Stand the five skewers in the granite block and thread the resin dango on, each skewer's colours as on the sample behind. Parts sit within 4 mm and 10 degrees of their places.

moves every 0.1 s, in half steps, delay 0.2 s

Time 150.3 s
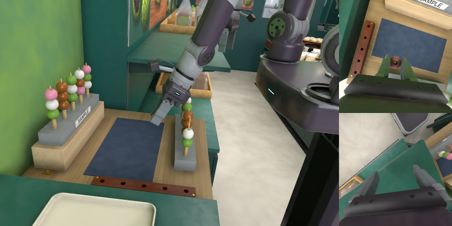C525 R567549531500600500450500413094e592443489 L500579415454589498497500600030e554465402

L588462488500506498500
L580486490500504498500e552476487
L550508493e520496499
Re501500498 L520520497e501514504
L504516499e497512503
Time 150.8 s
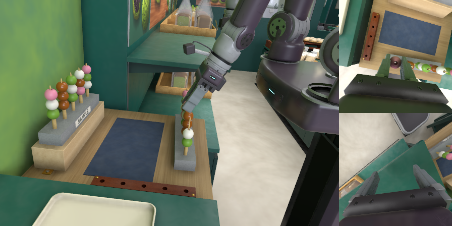C525 R567549531500600500450500413094e592443489 L520571413455589500501500600030e568456398

hold
L501500498500502500500
hold
hold
L502508500
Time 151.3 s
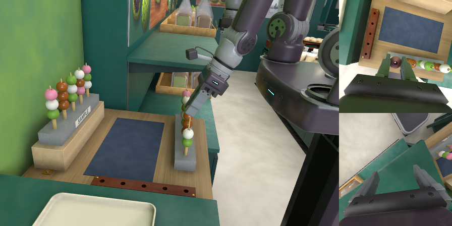C525 R567549531500600500450500413094e592443489 L521574413455589500502501600030e569458398

L500516500
L500520500
L501522498
L501532498
L501540498
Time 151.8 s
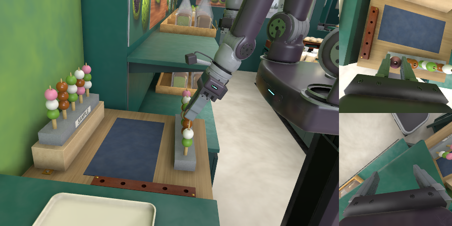C525 R567549531500600500450500413094e592443489 L521577413455589500501501600030e568460399

L502532500
L502518500
L501508498
hold
hold
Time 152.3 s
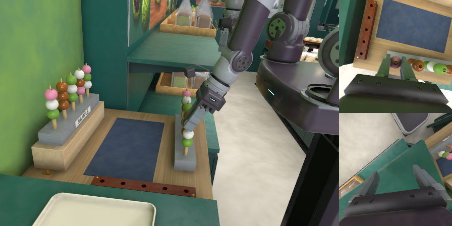C525 R567549531500600500450500413094e592443489 L521586413455589500502501600030e566468401

L502498500500500500512
hold
L500500498
hold
L501496498
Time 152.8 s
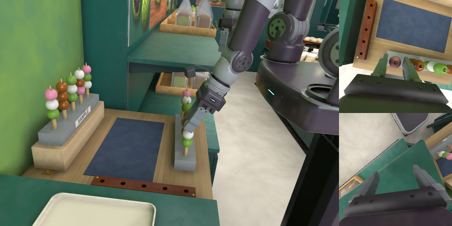C525 R567549531500600500450500413094e592443489 L521585413455589500502501600042e566468401

L506476499
L514452498
L528432497
L542422495
Re500502500 L548420496e544424485
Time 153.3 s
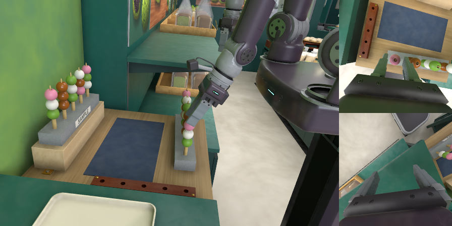C525 R567549531500600500450500413094e592443489 L523578413455589500502501600042e568463400

L545426497
L530444496
L516466498
L506484499
hold
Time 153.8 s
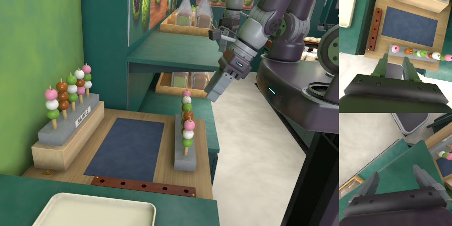C525 R567549531500600500450500413094e592443489 L534559413455589500502501600042e581444393

hold
hold
hold
hold
hold
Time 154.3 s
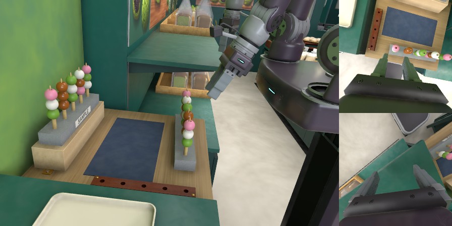C525 R567549531500600500450500413094e592443489 L534559413455589500502501600042e581444393

hold
hold
hold
hold
hold
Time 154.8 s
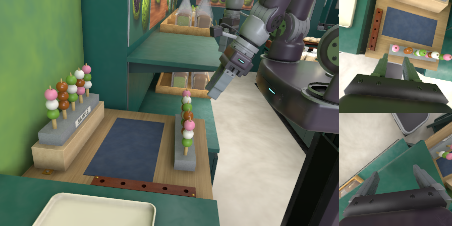C525 R567549531500600500450500413094e592443489 L534559413455589500502501600042e581444394

done
